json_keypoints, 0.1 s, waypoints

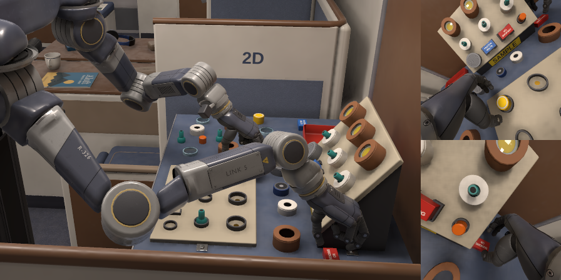R 680 -157 56, 0 0 -100, 100 -6 0, 42, tips 15 18 124, 24 75 125, 6 75 125, -10 40 66, -21 39 60. L 489 154 60, 0 0 -100, -100 4 0, 63, tips 15 -8 124, 24 -86 126, 7 -85 125, -10 -41 61, -21 -40 56. Base. Camera 490 -989 699, -6 89 -46, 100 7 0
{"right": {"points": [679.9, -157.7, 176.4, 649.4, -155.5, 56.3, 711.1, -159.3, 56.5], "thumb": [14.6, 18.2, 124.3], "index": [24.1, 75.1, 125.4], "middle": [6.1, 75.0, 125.1], "ring": [-9.9, 40.1, 65.9], "little": [-21.3, 39.0, 59.7]}, "left": {"points": [489.9, 153.9, 179.7, 448.2, 156.0, 59.9, 530.7, 152.8, 59.5], "thumb": [14.8, -8.1, 124.5], "index": [23.9, -85.9, 125.6], "middle": [6.5, -85.4, 125.4], "ring": [-9.8, -41.0, 61.5], "little": [-21.4, -39.9, 55.6]}, "base": [0.0, 0.0, 0.000]}

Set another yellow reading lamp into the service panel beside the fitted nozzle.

{"right": {"points": [679.8, -157.4, 177.3, 649.3, -155.3, 57.3, 710.9, -159.0, 57.4], "thumb": [14.7, 18.3, 124.3], "middle": [6.0, 74.9, 125.0], "ring": [-9.9, 40.0, 65.8], "little": [-21.0, 39.0, 59.7]}, "left": {"points": [522.8, 219.1, 186.2, 480.6, 228.8, 66.5, 563.6, 211.0, 65.9], "thumb": [14.8, -6.7, 124.4], "index": [23.9, -86.9, 125.5], "middle": [6.5, -86.4, 125.4], "ring": [-9.8, -40.7, 64.8], "little": [-21.5, -40.1, 57.8]}, "base": [-0.3, -0.1, 0.000]}
